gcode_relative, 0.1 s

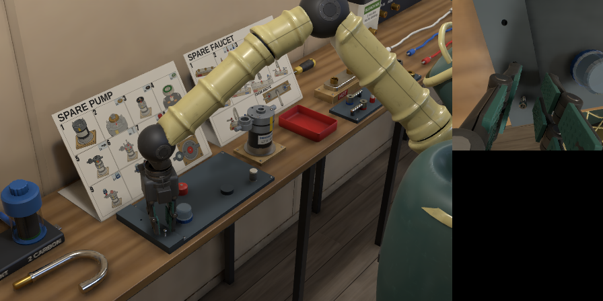R 711 138 912, 0 0 -100, -69 -72 0, 26. Camera 28 1120 1910, 38 -74 -55, -89 -46 0

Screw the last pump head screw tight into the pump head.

G91 G1 X0.0 Y0.0 Z0.0 A0.0 B0.0 C0.0 S6.5
